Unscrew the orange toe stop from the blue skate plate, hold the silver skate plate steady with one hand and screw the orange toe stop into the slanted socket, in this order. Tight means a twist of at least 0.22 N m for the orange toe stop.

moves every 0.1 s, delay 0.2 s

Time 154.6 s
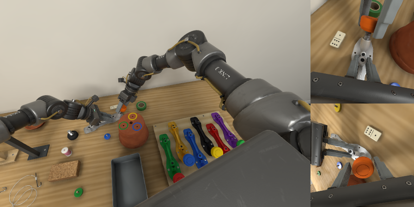C550 R453650366451582470516542589058e534558356 L439657358555577533552500415019e384575280

R500500500530449518500e499501500
R500499500531449518500e499500501
R500500499531449519500
R500500500529452518500
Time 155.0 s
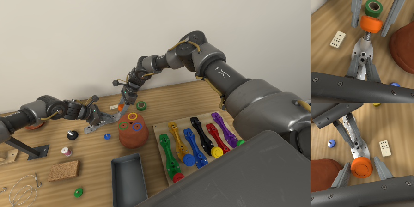C550 R453650366451582470455505589058e534558355 L439657358555577533552500415019e384575280

R500500500519468512500
R500500500508486505500
hold
R500499500500500500485
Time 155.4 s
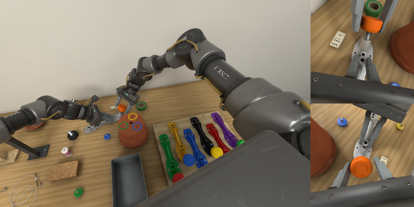C550 R453650366451582470419469549058e533556355 L439657358555577533552500415019e384575280

hold
hold
hold
R499499500498503499500
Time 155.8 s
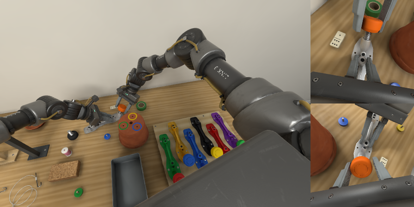C550 R453650366451582470418469549047e533556355 L439657358555577534552500415019e384575280

R499499500489519493500
R499499500478537487500
R499499500471548482500
R500500500469552481500
